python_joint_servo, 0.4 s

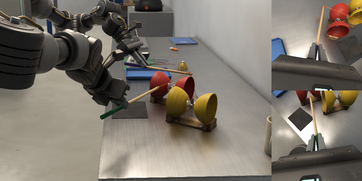R joints 80 49 -98 129 -33 -24 -88, 474 -112 101, 36 63 -69, 87 -49 0, 10. L joints 24 58 -15 125 -69 -28 -86, 518 335 105, 63 -32 -70, -46 -89 -1, 10. Torso joints 750. Camera 580 -1082 460, -6 95 -31, 100 7 0
right.servo_j([1.400, 0.854, -1.717, 2.246, -0.575, -0.413, -1.545])
right.gripper.move(0.010)
left.servo_j([0.427, 1.013, -0.269, 2.187, -1.213, -0.486, -1.506])
left.gripper.move(0.010)
torso.move(0.750)

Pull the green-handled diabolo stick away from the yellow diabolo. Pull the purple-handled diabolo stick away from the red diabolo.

right.servo_j([1.550, 1.020, -1.668, 2.306, -0.651, -0.252, -1.456])
right.gripper.move(0.000)
left.servo_j([0.843, 1.078, -0.526, 2.071, -1.266, -0.337, -1.393])
left.gripper.move(0.000)
